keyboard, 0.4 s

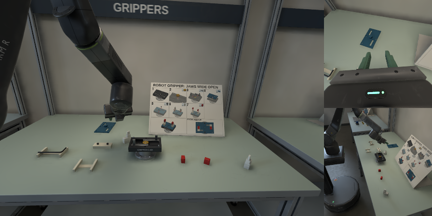R -210 272 653, -33 64 69, 90 0 43, 42. Base. Camera 396, 1 32 95, 100 -4 0

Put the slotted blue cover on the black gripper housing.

> a60 f23 w74 i2 q11 j1
